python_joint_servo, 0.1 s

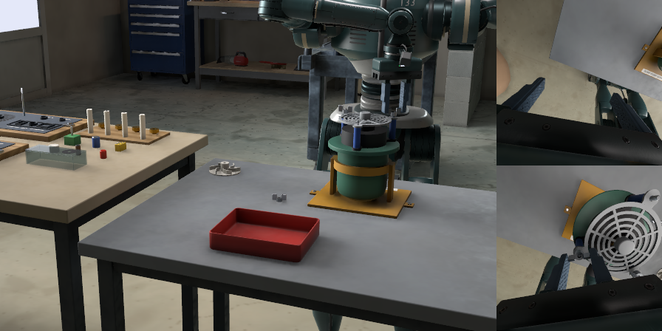R joints 101 7 -97 101 -81 83 65, 360 52 234, 0 -1 -100, 46 -89 1, 35. L joints 18 110 -8 128 112 -87 33, 299 373 310, 0 0 -100, 0 -100 0, 110. Torso joints 427. Base. Camera 2080 114 599, -93 -23 -29, -24 97 0
right.servo_j([1.758, 0.114, -1.690, 1.758, -1.406, 1.452, 1.140])
right.gripper.move(0.035)
left.servo_j([0.313, 1.922, -0.132, 2.237, 1.952, -1.514, 0.580])
left.gripper.move(0.110)
torso.move(0.427)
base.move(0.000, 0.000, 0.000)

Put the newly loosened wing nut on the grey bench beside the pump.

right.servo_j([1.781, 0.128, -1.661, 1.756, -1.378, 1.480, 1.092])
right.gripper.move(0.000)
